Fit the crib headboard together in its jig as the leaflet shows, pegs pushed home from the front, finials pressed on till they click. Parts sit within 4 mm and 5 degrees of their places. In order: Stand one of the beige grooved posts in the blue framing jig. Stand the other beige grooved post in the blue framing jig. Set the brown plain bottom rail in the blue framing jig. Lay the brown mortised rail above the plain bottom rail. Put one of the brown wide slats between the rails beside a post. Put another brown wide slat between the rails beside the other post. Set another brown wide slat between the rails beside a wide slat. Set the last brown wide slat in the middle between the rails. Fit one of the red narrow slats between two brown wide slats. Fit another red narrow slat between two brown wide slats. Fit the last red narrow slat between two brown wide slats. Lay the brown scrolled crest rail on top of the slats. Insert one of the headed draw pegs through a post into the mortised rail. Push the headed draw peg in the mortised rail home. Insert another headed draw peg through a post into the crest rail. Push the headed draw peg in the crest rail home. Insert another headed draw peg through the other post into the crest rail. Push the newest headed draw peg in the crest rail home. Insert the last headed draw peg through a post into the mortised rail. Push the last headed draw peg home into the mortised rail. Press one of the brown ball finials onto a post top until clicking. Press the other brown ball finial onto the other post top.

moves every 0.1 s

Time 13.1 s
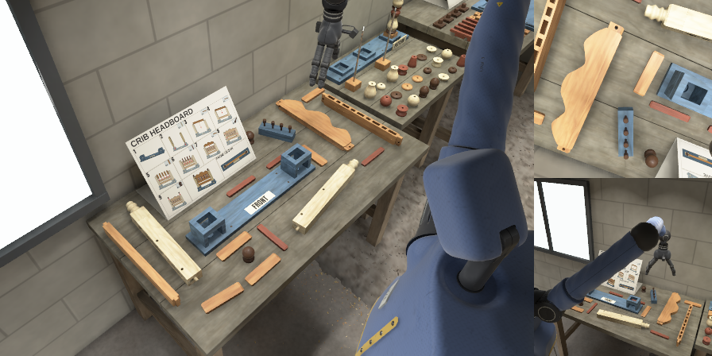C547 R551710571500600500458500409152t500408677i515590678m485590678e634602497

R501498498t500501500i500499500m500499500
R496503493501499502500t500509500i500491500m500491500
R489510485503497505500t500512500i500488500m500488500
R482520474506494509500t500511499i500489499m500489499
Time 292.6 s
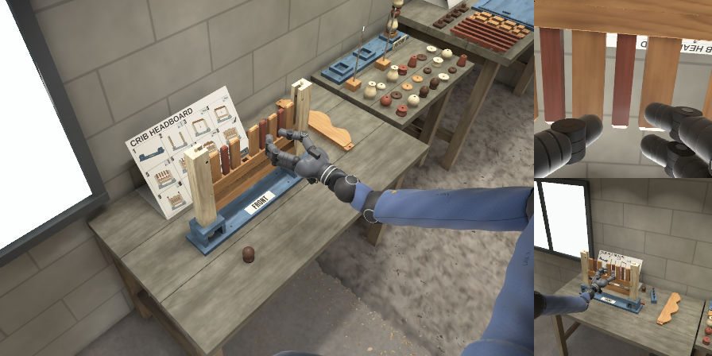C547 R508720492428493569431501427034t500471676i515528678m485527678e637658377

hold
R500497498500500499500t500499501i500501500m500502501
R500493492501499495500t500490501i500510500m500510501
R500488484502497489500t500482500i500518499m500519500
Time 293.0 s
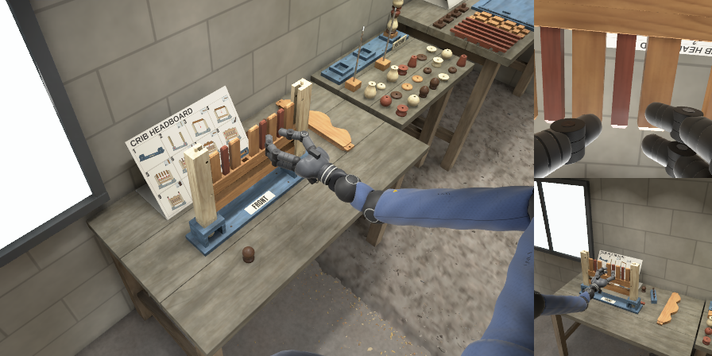C547 R508719491427495568432503427039t500468677i515530678m485530678e639657376

R500480475504496483500t500476500i500524500m500524500e522469485
R501476468505495478500t500474500i500526500m500527500
R500473464505494474500t500474500i500527500m500527500e531471472
R500473463505493472500t500474499i500526499m500526499e533478468
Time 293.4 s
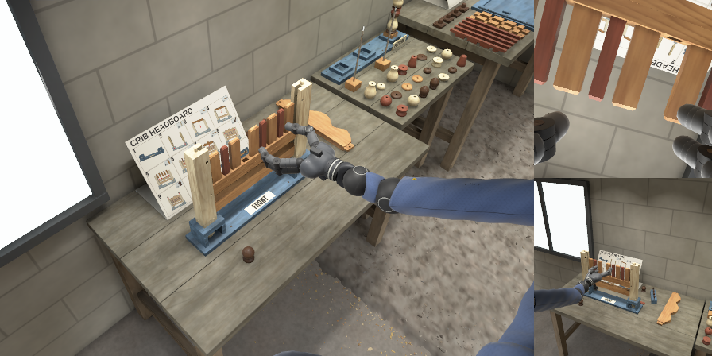C547 R509711479424512564440528424102t500437677i515561679m485561679e650644367

R501472461505492472500t500481499i500520499m500520499e530482469
R500473462505492472500t500488499m500512499e524482473
R499471462505493472500i500505500e515477481
R498473462504493472500
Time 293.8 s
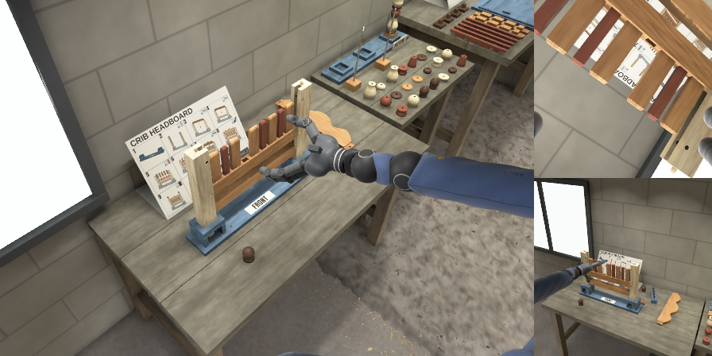C547 R510701463427536559464554424140t500418676i515581678m485581678e660636356

R499474464504494474500t500499500
R499475468504494476500
R499481475503495481500
R499487483501497487500
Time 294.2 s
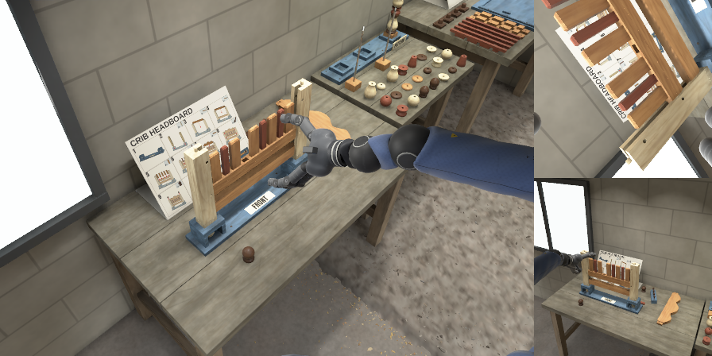C547 R510693450437554556491567426142t500417676i515581678m485581678e661628354

R499493492500499493500
hold
R499497499500500499500
hold
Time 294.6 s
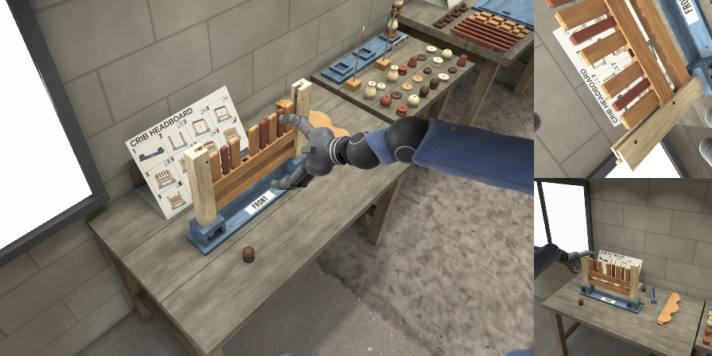C547 R511691448440557556496567426142t500417676i515581678m485581678e661627355

R499498498
B500498501
B501495502
B502491504
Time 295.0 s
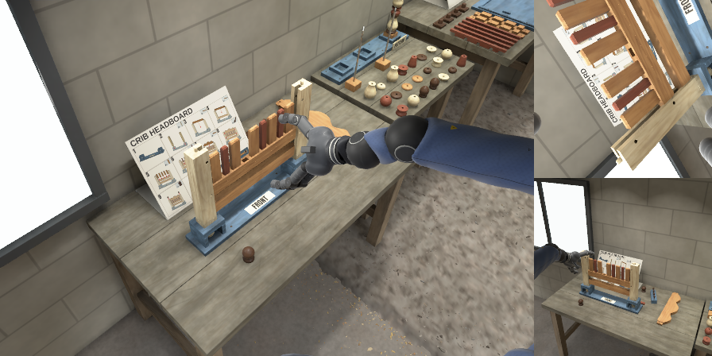C547 R510691448440557556496568426142t500417676i515581678m485581678e661626356

B503487507
B504483509
B504479510
B505475511
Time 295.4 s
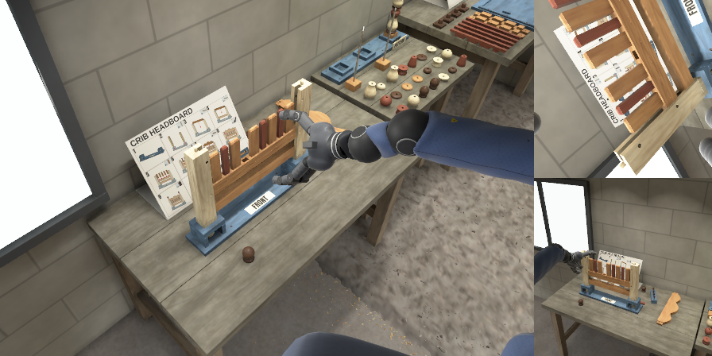C547 R511692453439557555497567426142t500417676i515581678m485581678e664627363

B506472514
B507469515
B507466517
B508463518
